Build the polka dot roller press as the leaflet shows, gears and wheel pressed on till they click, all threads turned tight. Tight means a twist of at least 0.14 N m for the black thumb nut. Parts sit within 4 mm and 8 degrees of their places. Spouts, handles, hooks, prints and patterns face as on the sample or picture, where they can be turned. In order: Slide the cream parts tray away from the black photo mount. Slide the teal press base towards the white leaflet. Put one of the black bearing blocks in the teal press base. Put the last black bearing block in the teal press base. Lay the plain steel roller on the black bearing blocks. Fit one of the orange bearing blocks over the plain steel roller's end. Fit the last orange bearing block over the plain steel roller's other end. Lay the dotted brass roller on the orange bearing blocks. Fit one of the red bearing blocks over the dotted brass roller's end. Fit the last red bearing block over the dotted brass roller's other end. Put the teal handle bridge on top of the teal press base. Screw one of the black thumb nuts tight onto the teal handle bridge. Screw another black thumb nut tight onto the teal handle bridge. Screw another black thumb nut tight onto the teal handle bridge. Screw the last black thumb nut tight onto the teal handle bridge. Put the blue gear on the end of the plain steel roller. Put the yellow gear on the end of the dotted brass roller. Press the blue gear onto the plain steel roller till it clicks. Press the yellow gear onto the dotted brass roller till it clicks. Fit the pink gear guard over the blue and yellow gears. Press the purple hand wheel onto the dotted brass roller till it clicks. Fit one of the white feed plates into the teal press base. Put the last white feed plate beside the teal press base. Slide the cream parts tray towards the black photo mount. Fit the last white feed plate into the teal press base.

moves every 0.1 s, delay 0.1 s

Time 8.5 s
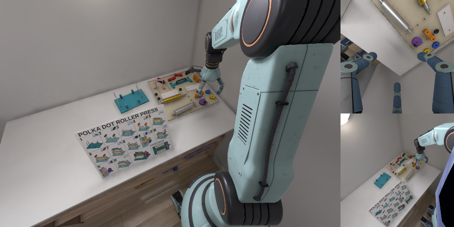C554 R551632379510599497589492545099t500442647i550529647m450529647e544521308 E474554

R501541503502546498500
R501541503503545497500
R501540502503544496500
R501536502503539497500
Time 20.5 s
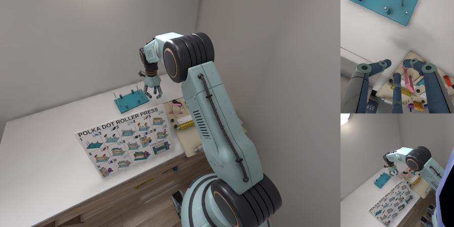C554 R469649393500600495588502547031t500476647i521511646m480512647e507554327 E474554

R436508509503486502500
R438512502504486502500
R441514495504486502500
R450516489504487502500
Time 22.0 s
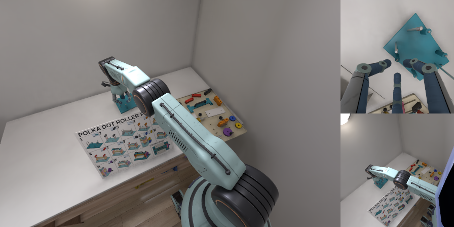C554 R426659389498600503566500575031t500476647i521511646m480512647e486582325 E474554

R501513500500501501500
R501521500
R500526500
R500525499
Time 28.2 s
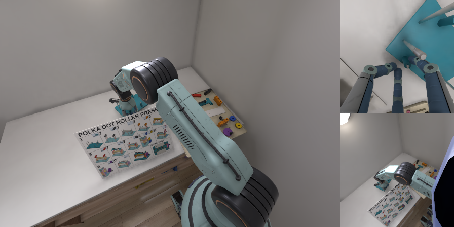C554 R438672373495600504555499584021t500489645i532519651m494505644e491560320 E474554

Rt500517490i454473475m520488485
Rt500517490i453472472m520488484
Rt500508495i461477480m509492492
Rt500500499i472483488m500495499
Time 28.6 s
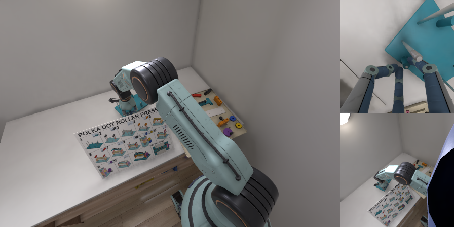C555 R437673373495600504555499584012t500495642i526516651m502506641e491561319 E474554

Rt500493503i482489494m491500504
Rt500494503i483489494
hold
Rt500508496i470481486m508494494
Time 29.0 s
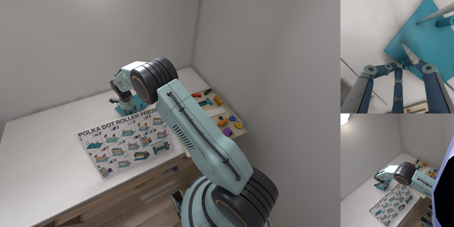C554 R438673373496600504555500584018t500489645i527517651m495506644e491560320 E474554

Rt500517490i460476476m519488485
Rt500518489i457474473m521487483
Rt500508495i467479481m510492492
Rt500501499i477485488m502496498
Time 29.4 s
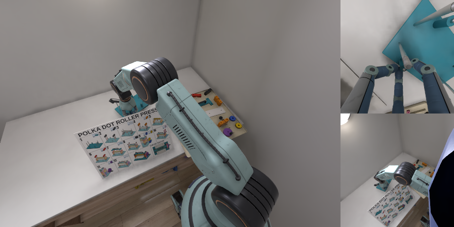C554 R438673373496600503555500584008t500494642i522514650m499504641e491560319 E474554

Rt500495502i485490494m495501503
Rt500494502i487491495m493502503
hold
Rt500503498i481488491m502498498
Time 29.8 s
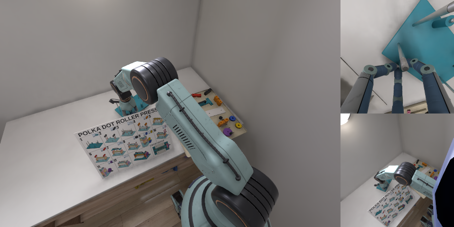C554 R438673372496600503555500584014t500488644i522514650m494505644e491560320 E474554

Rt500513493i471481483m515491490
Rt500520489i463477474m523486482
Rt500515491i465478475m520488484
hold
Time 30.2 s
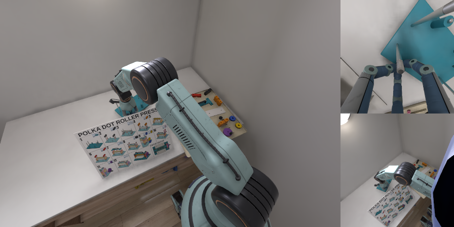C554 R438673372496600503555500584006t500494642i518512648m496503642e491561320 E474554

R501501495t500514491
R501501494
R502501492m520488484
R502501489499499499500
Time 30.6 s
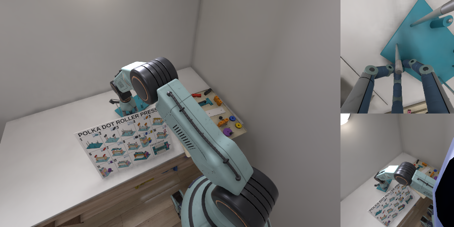C554 R438673371496600503555500584006t500494642i518512648m496504642e491560319 E474554

R502501485t500515492m520487484
R503501481499499499500
R504501478
R504502476499498499500
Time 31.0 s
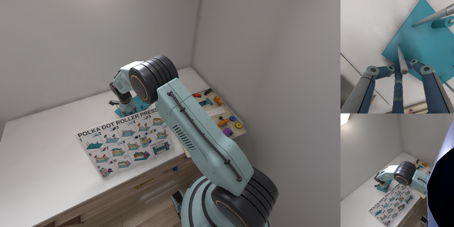C555 R438673368496600504554499584009t500497642i521517649m498507642e491557317 E474554

R505502474i463473474
R505502474i462469473
R506503474497499499500
R505503474i459463472
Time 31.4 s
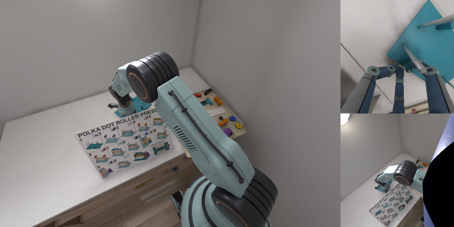C555 R439673362495600505552499585016t500497642i526529651m500507642e491553314 E474554

R505503476
R505503479t500506496i463464479m510488491
R505503482t500500499i470468486m503492497
Rt500494502i479473492m495497502
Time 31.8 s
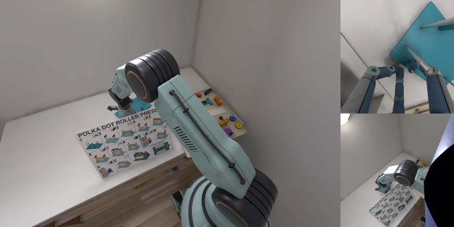C555 R439672359495600504552499586019t500496642i528531651m500507642e491552313 E474554

Rt500493502i480473493m493499502
hold
Rt500502499i473470490m502498498
Rt500512494i462464481m514492491
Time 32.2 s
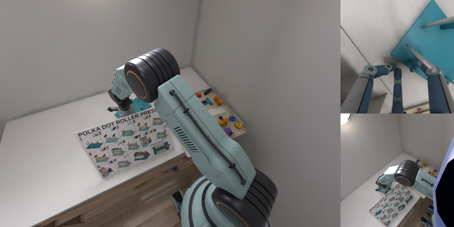C554 R440672358495600504552499585026t500489645i531532651m493505644e491551313 E474554

Rt500519489i453459471m522487482
Rt500514492i457462474m516489487
Rt500505497i468468483m506493495
Rt500497501i479475490m497496501
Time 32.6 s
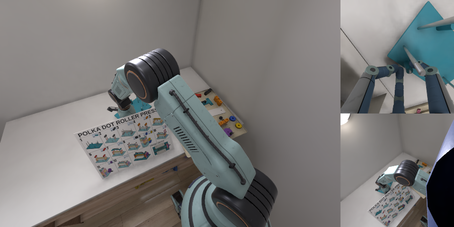C555 R439673358495600504552499586014t500496642i523525650m502506640e491552313 E474554

Rt500492503i486480494m491500504
hold
R502503492t500497501
Rt500508496i471472485m509494494
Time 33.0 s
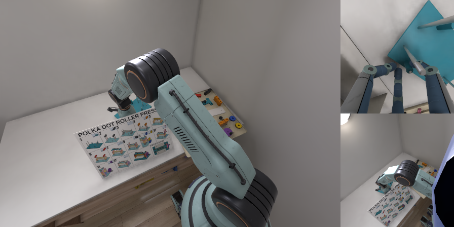C554 R440673358495600503552499586023t500488645i526527651m493506644e491551313 E474554

Rt500517490i461466476m519488485
Rt500518489i458464471m521487482
Rt500512493i462467476m513490489
Rt500503498i472472484m503493497
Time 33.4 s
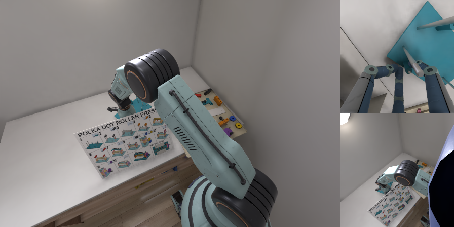C555 R439673358495600503552499586013t500496641i521523650m507505637e491552313 E474554

Rt500496502i482478491m490499505
Rt500492504i488482495m485502508
hold
hold
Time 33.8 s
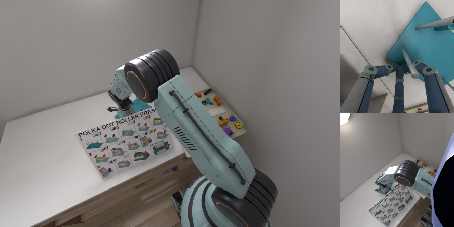C554 R440673358496600503552500586016t500489644i522523650m498505642e491551313 E474554

Rt500508496i475476487m508494495
R501502495499500499500t500517490i465470477m519488485
Rt500518489i462469473m521487483
Rt500512493i468473478m513490489
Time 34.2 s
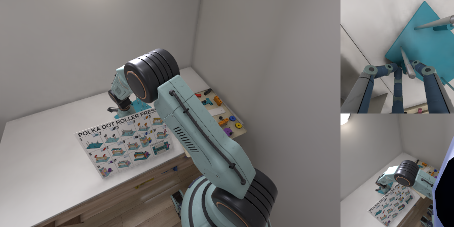C554 R440673358496600503552499586008t500494642i518518649m500504641e491552313 E474554

Rt500505498i477479486m506495496
Rt500498501i486484492m498500501
Rt500494502i492487495m493503504
hold
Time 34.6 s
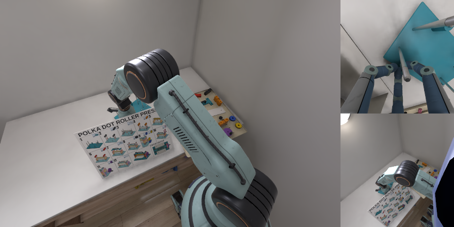C554 R440673357496600503552499586009t500491644i518518649m498503642e491552313 E474554

hold
Rt500508496i480481488m509495494
Rt500517491i470476479m520489485
Rt500519489i467475475m522487482
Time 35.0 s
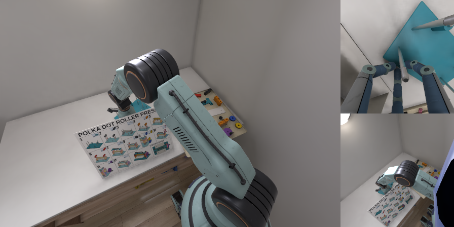C554 R440673357496600503552500586007t500493642i517514648m495503643e491552313 E474554

Rt500511494i471479480m518491487
Rt500504497i479484487m511496493
Rt500498501i488489493m503501499
Rt500494503i493492497m498504502
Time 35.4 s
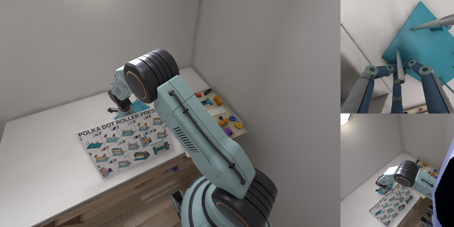C554 R440673357496600503552500586007t500493642i516513648m494502643e491552313 E474554

Rt500495502i493492496
Rt500499500i491491495m501503500
Rt500510494i479486487m513496492
Rt500518490i470482479m522490484
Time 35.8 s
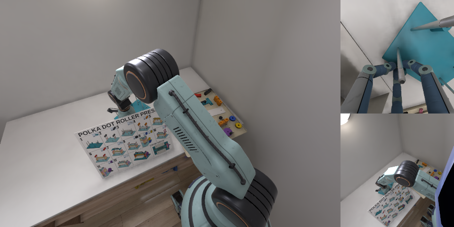C554 R440673357496600503552500586009t500489644i516509647m493504644e491552314 E474554

Rt500517490i471485479m522489483
Rt500511493i481493487m517491487
Rt500504498i489498494m509495494
Rt500493504i501505504m496503504
Rt500493504m496504505
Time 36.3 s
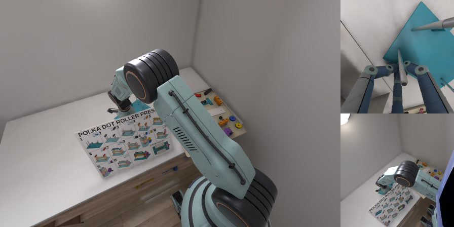C554 R440673357496600502552500586000t500493642i508501643m495504643e491552314 E474554

Ri500504503m497503504
Rt500499501i498502501m500501501
Rt500501501i497501501m503498500
Rt500502501i496501501m504498500
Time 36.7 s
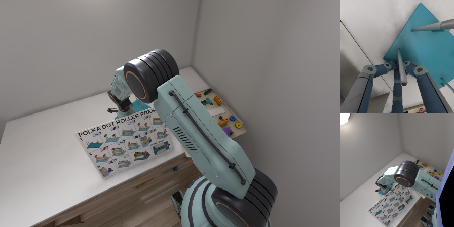C554 R440673357496600502552500586004t500487646i508502646m492505647e491552314 E474554

Rt500498500i497501500m502499499
Rt500509495i487495492m512493492
R500500499t500504497i492498494m508496494
R499499498t500485502i511509501m488508501
R498498497t500465503i531521503m468520503
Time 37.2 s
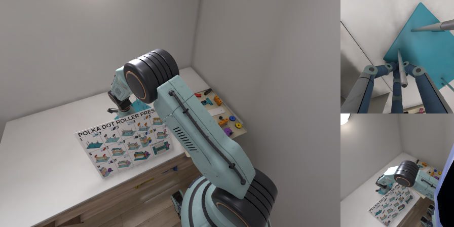C554 R440673356497600502552500586003t500487645i508502645m493504645e491551313 E474554

R498497497t500463501i535522502m464521502
R499496498t500473499i529518499m471517499
R499494499m484509498
R499489500
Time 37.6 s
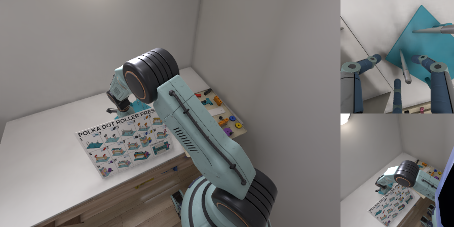C554 R439671355496600502552500586085t500448647i543525647m457526647e491550312 E474554

R500483500t500499500i503501500m497501500
R503476501m499500500
R507468504
R515466508499501499500
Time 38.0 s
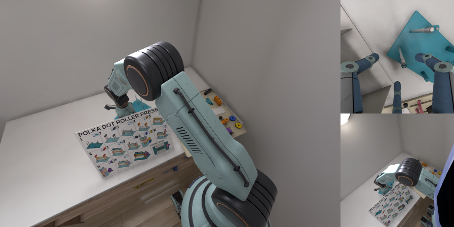C554 R441659357496600502552500585090t500447647i546526647m454527647e495544310 E474554

R525467514499502499500
R534471520
R542475525500502499500
R547481527499503499500
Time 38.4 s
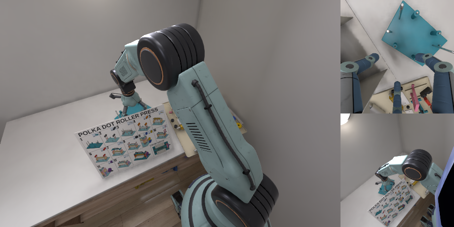C554 R455648364497600502554500584090t500447647i546526647m454527647e505536310 E474554

R549486529
R550490529499502499500
R551493529
R550496530500502499500
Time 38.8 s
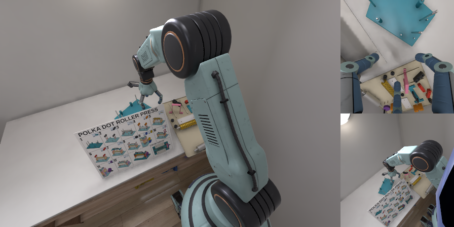C554 R477643377498600500557501582090t500447647i546526647m454527647e516533314 E474554

R551499530500503499500
R550504529
R548510528500502499500
R542516524500502498500
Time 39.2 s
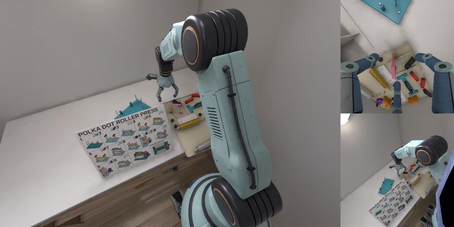C554 R499644390498600500560501580090t500447647i546526647m454527647e524535321 E474554

R533519520500502499500
R522518513500502499500
R512514507
R505508503
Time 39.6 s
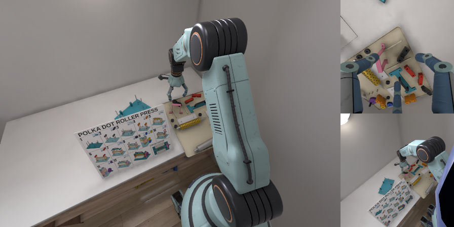C554 R510652396500600500561501579090t500447647i546526647m454527647e528541327 E474554

hold
hold
hold
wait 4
R499506499
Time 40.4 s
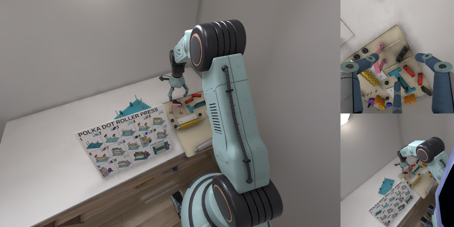C554 R510652397500600500561500579090t500447647i546526647m454527647e528541327 E474554

R497513498
R497523499
R498530499
R499534499
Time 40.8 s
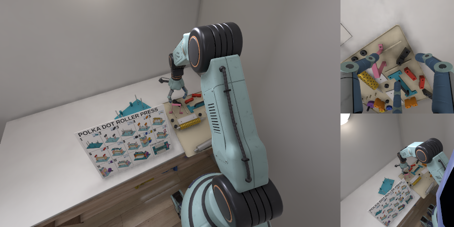C554 R509660396500600500561500579090t500447647i546526647m454527647e527545330 E474554

R499534500
R500530500
R500523500
R500513500
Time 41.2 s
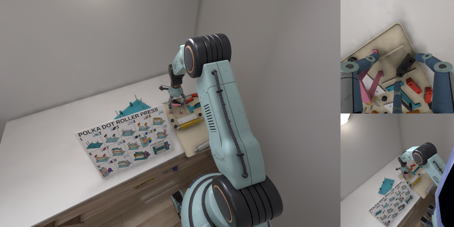C554 R509674396500600500561500579090t500447647i546526647m454527647e526553335 E474554

R500506500
R500502500
hold
hold
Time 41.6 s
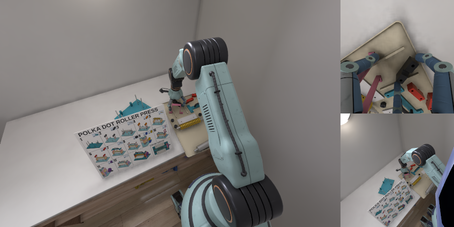C554 R509676396500600500561500579090t500447647i546526647m454527647e525554335 E474554

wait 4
Ri493496500m507496500
hold
Ri493496500m507496500
Ri494496500m506496500
Ri492496499m507496499
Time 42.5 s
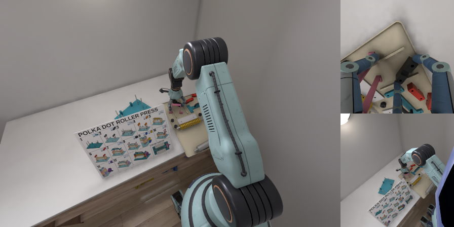C554 R509676396500600500561500579081t500447647i540522647m460523647e525554335 E474554

Ri493498499
hold
Rm507499499
Rm507500499
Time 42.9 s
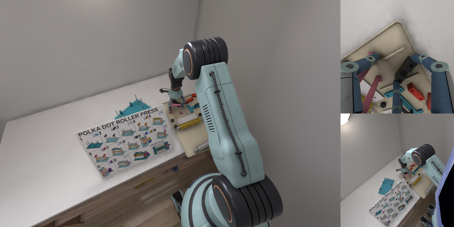C554 R509676396500600500561500579079t500447647i540521647m460521647e525554335 E474554

hold
hold
R500497500
R500493500
R500485500500499500500
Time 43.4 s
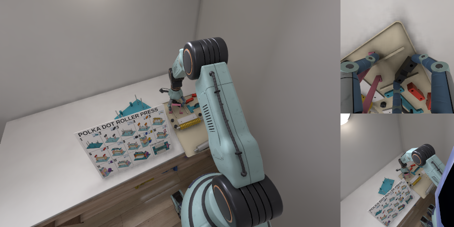C554 R509676396500600500561500579080t500447647i540521647m460521647e526553335 E474554

R499477500501497500500
R497466500502491500500
R494457499502484500500
R489451499503476500500
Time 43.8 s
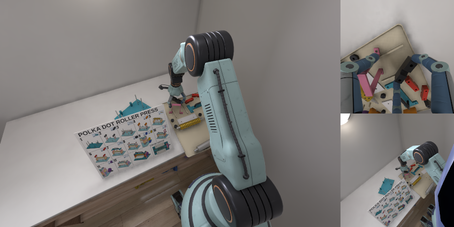C554 R508660396500600503550498587080t500447647i540521647m460521647e526544329 E474554

R484450500504468500500
R478453500504461500500
R474460500504457499500
R472469501503455498500
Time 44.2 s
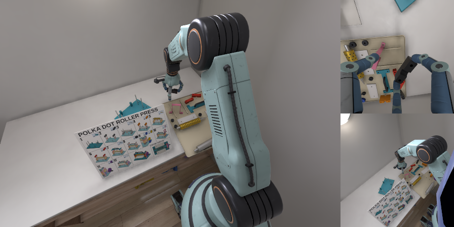C554 R500642396497600508504492600080t500447647i540521647m460521647e525534320 E474554

R469474501502454498500
R468482501502454497500
R467487501502454497500
R467492501501454497500
